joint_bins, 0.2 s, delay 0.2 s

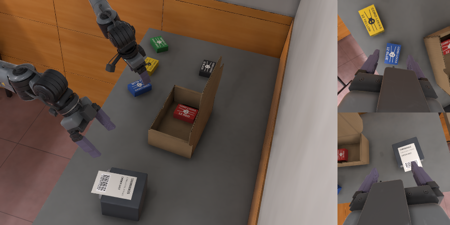R joints -20 -9 8 124 -6 -63 -6, 442 -260 176, 65 0 -76, 0 -100 0, 94. L joints 10 20 -50 101 10 -95 91, 409 137 80, 21 27 -94, 79 -62 0, 78. Torso joints 548. Camera 787 -932 1092, -16 66 -73, 95 30 6

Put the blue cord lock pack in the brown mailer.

128 128 128 128 128 128 128 255 127 126 125 114 130 141 130 212 128
